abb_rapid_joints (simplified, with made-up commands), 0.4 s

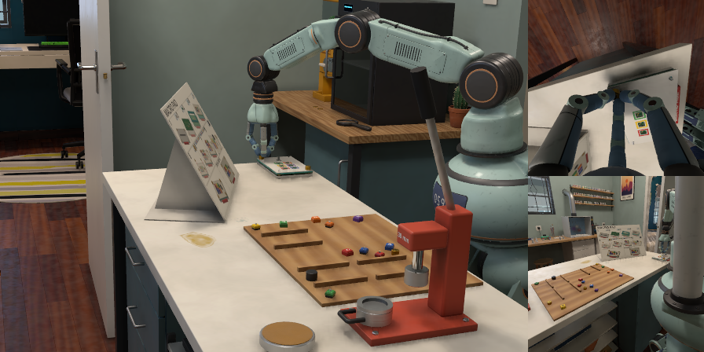R joints 57 66 48 7 62 166, 351 -575 43, 0 0 -100, -69 72 0, 7, tips 0 -10 147, 8 10 148, -6 8 146. Torso joints 285. Base. Camera 1094 1587 590, -32 -91 -26, -95 32 2
MoveAbsJ [56.8,66.3,47.8,6.8,62.3,166.2], v10, fine, tool0;
g_MoveTo 6.5;
Set_thumb [0.0,-10.3,146.8];
Set_index [8.5,10.1,148.1];
Set_middle [-5.9,8.4,146.1];
Set_torso [285.3];
Set_base [0.0,0.0,0.0];

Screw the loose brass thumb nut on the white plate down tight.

MoveAbsJ [56.8,65.0,48.7,6.4,62.6,148.3], v30, fine, tool0;
g_MoveTo 0.0;
Set_thumb [0.0,-7.1,144.1];
Set_index [3.3,1.6,143.1];
Set_middle [-4.9,1.1,143.2];
Set_base [0.0,-0.1,0.0];
